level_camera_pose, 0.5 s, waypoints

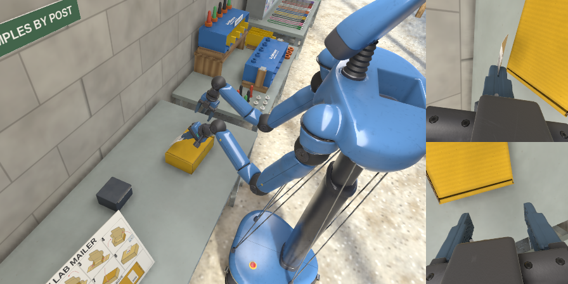R 41 1022 1251, -28 96 2, -84 -26 47, 75. L -48 1018 1062, -69 64 34, 57 77 -29, 0. Base. Camera 1207, 7 70 71, 100 -9 0
R510755563472596502416474547075 L488754515431564534557577471000 B500500500

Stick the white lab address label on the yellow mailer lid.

L502753532434567534559574469000
